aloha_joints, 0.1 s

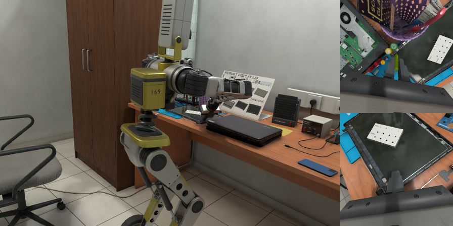R joints 82 -3 -112 77 -98 28 7, 427 200 772, 13 63 -77, 98 -21 -1, 0. L joints 93 65 -98 63 -84 78 136, 512 507 877, 15 -3 -99, -65 -75 -7, 10. Torso joints 340. Base. Camera -632 -1185 1320, 48 83 -29, 87 -49 4
[1.628, 1.127, -1.706, 1.094, -1.475, 1.362, 2.380, 0.09, 1.424, -0.044, -1.948, 1.339, -1.704, 0.488, 0.119, 0.00, 0.340, 0.000, 0.000, 0.000]

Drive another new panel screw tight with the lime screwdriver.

[1.619, 1.130, -1.695, 1.094, -1.475, 1.361, 2.872, 0.00, 1.421, -0.047, -1.950, 1.334, -1.702, 0.490, 0.117, 0.00, 0.340, 0.000, 0.000, 0.000]
